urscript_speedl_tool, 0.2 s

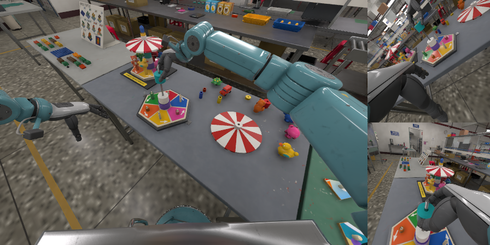R -99 286 470, -53 83 -15, -26 0 96, 38, tips 16 19 124, 21 72 125, 4 72 125. L -342 374 269, 0 100 0, -47 0 -88, 96, tips 15 12 123, 21 -106 124, 4 -106 125. Base. Camera 484, 0 79 61, 100 0 0

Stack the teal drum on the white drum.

speedl(in_tool([-0.090, 0.002, 0.139, 0.00, 0.00, 0.00]), a=5) # right
rq_move(194) # right
set_thumb([0.000, 0.000, 0.000]) # right
set_index([0.000, 0.000, 0.000]) # right
set_middle([0.000, 0.000, 0.000]) # right
speedl(in_tool([0.000, 0.000, 0.000, 0.00, 0.00, 0.00]), a=5) # left
rq_move(0) # left
set_thumb([0.000, 0.000, 0.000]) # left
set_index([0.000, 0.000, 0.000]) # left
set_middle([0.000, 0.000, 0.000]) # left
set_base([0.000, 0.000, 0.00])
